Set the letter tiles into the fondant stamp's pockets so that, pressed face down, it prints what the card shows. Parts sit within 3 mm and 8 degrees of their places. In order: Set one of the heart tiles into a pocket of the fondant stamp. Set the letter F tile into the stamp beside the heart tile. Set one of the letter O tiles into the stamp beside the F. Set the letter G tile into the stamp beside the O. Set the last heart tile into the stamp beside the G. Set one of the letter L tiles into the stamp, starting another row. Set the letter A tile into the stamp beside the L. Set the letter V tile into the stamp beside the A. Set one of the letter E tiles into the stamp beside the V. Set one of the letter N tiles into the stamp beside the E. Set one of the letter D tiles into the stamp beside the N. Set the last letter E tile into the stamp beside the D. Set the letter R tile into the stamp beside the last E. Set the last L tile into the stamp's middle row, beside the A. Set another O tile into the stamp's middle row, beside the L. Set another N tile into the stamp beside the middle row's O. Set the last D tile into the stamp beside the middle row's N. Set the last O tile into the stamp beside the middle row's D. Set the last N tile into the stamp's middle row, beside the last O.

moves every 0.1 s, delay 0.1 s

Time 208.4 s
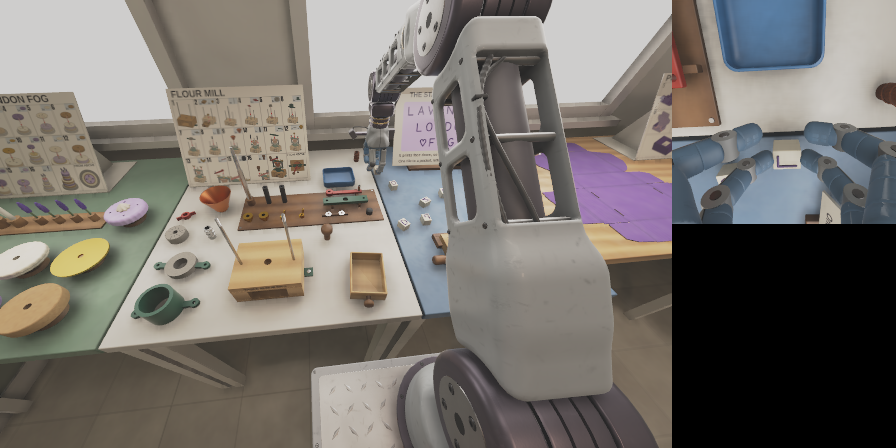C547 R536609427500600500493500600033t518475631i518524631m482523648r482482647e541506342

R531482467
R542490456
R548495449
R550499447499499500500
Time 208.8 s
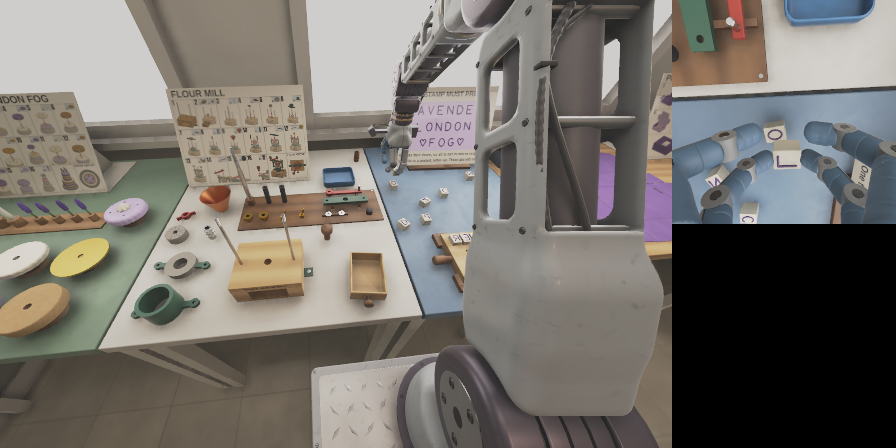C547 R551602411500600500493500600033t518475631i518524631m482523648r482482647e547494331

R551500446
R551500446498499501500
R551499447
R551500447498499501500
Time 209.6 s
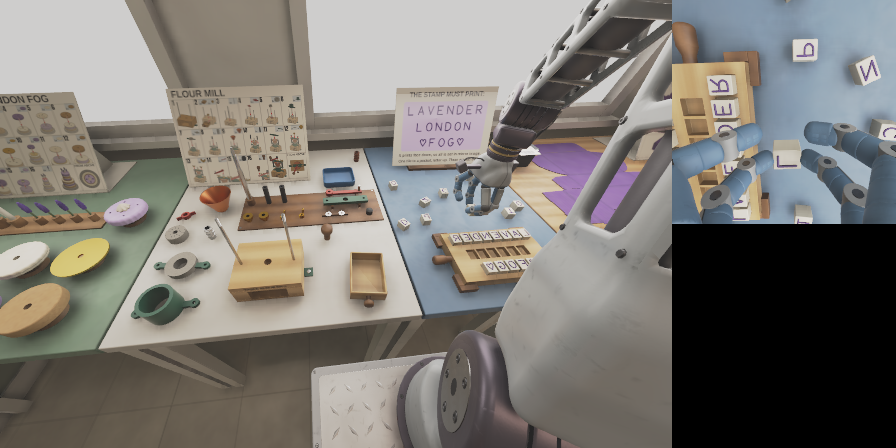C547 R595602363495600496491504600033t518475631i518524631m482523648r482482647e566477303

R548501452495499503500
R541503457495499503500
R531504469496499503500
R520505481497500502500
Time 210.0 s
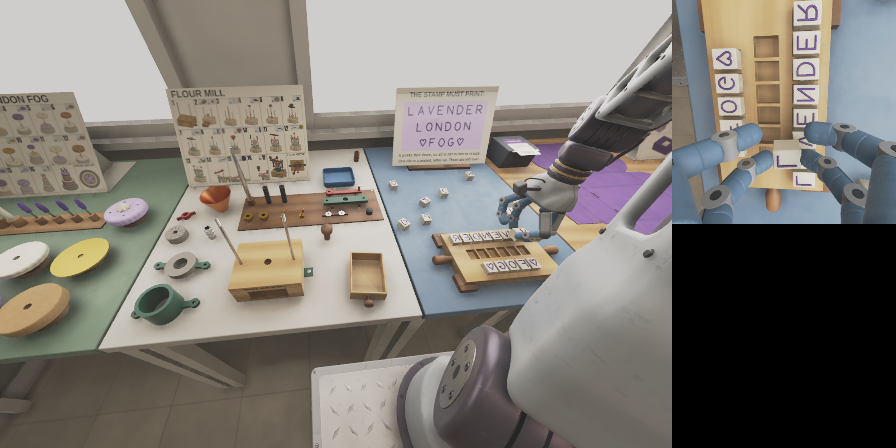C547 R614602343489599490489509599033t518475631i518524631m482523648r482482647e576476296

R510507491
R503508497
hold
R500502501
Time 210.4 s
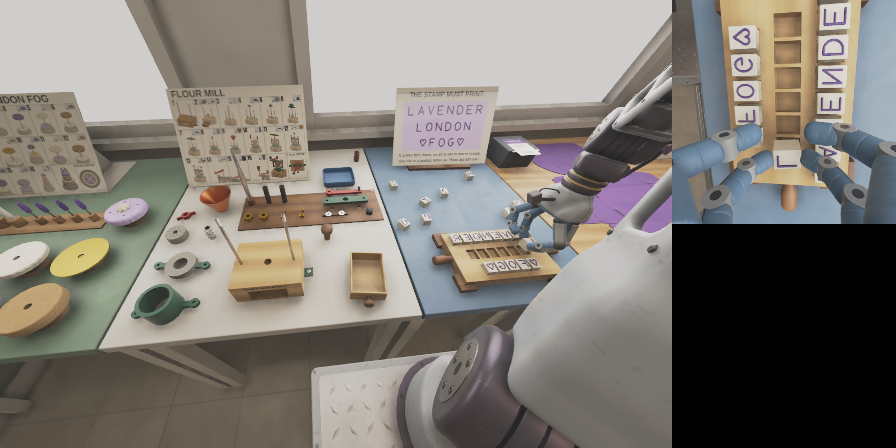C547 R617606339488599488489510599033t518475631i518524631m482523648r482482647e580477296

hold
hold
R501501500500500501500
R502503500
R501504500501501501500
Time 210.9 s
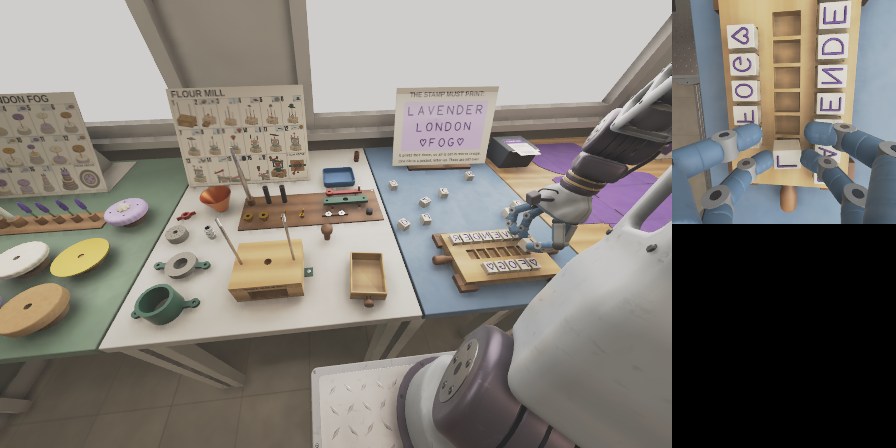C547 R617606339487599488489510599033t518475631i518524631m482523648r482482647e580478296

R500504500
R501502501500500500500
R502501502
R501502501501500499500
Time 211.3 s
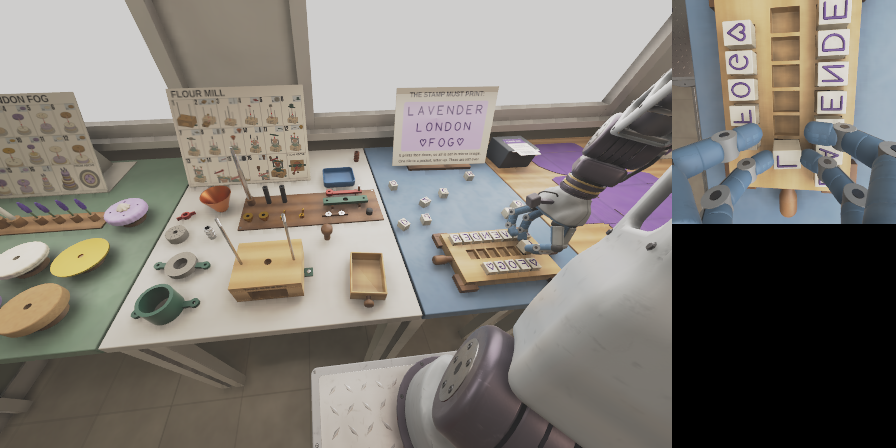C547 R618607340487598489490510599033t518475631i518524631m482523648r482482647e582478297

R499503499503500497500
R498503498505500495500
R497504498506500493500
R497504498507500493500
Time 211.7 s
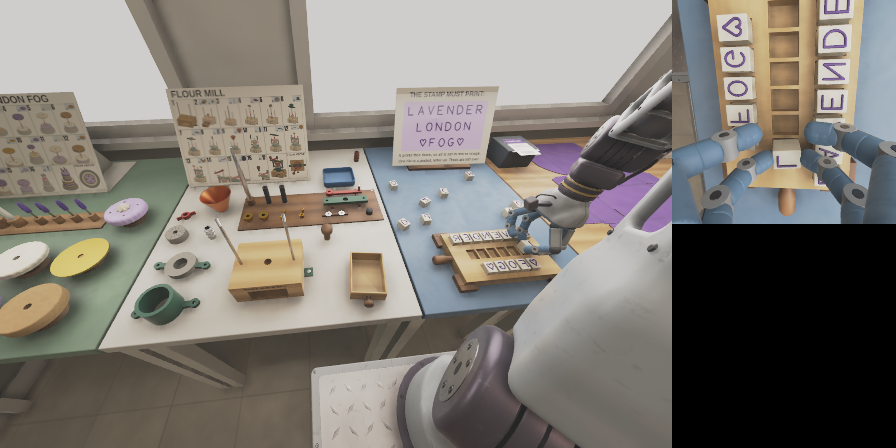C547 R618608339491599493490506599033t518475631i518524631m482523648r482482647e580477295

R498503498506500494500
R499501499503500496500
hold
R500500500
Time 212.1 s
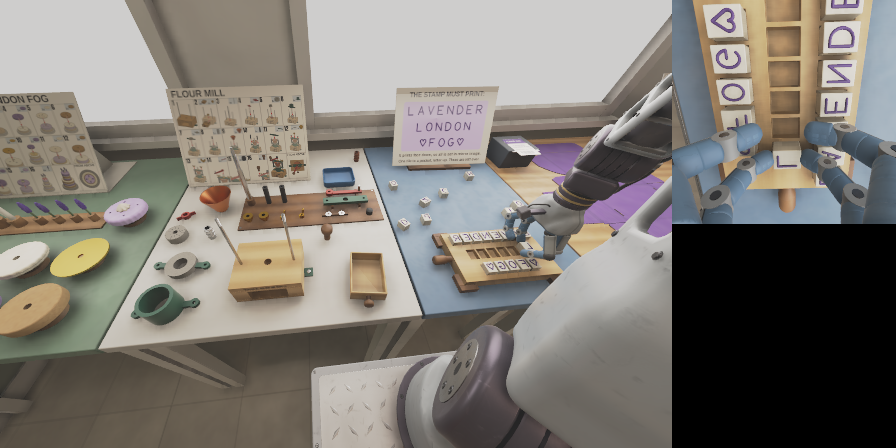C547 R617610339499600500490500600033t518475631i518524631m482523648r482482647e577475292

hold
Rm500505500r500496500
hold
hold
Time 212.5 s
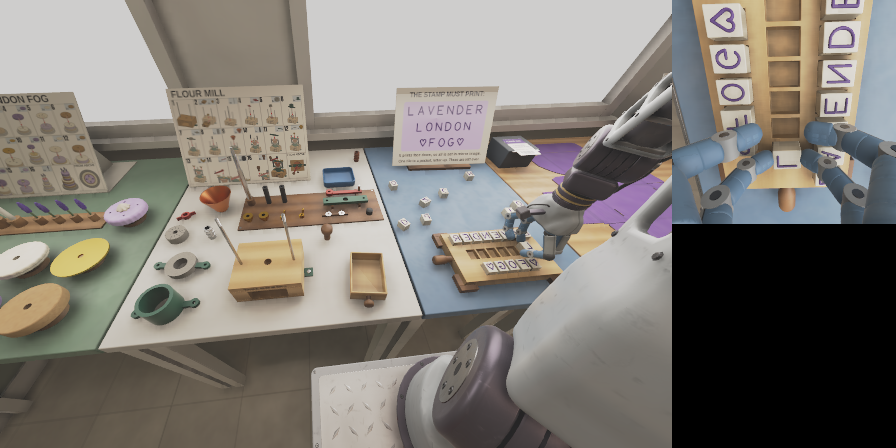C547 R617610339500600500490500600033t518475631i518524631m482523648r482482647e577475292

Rm500505500r500497500
Rm500506501r500499500
Rm500506501
Rm500505501r500501500
